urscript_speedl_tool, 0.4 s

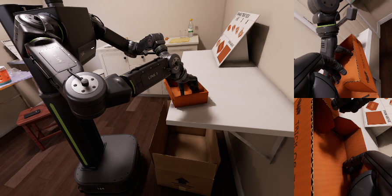R 147 338 544, 23 96 -16, 62 -2 78, 81, tips 13 -12 102, 20 91 104, 5 89 106, -8 34 55, -18 32 50. L 76 286 668, 15 97 -18, -34 22 91, 57, tips 13 -4 105, 20 -74 105, 5 -74 105, -8 -34 55, -18 -33 50. Base. Camera 1169, -7 52 85, 99 13 0

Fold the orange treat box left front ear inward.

speedl(in_tool([0.001, 0.001, 0.000, 0.00, 0.00, 0.00]), a=5) # right
rq_move(20) # right
set_thumb([0.000, 0.000, 0.000]) # right
set_index([0.000, 0.000, 0.000]) # right
set_middle([0.000, 0.000, 0.000]) # right
set_ring([0.000, 0.000, 0.000]) # right
set_little([0.000, 0.000, 0.000]) # right
speedl(in_tool([-0.062, 0.190, -0.016, 0.22, -0.14, -0.03]), a=5) # left
rq_move(104) # left
set_thumb([0.000, -0.009, 0.000]) # left
set_index([0.001, 0.015, 0.000]) # left
set_middle([0.000, 0.016, 0.000]) # left
set_ring([0.000, 0.000, 0.000]) # left
set_little([0.000, 0.000, 0.000]) # left
set_base([0.000, 0.000, 0.000])
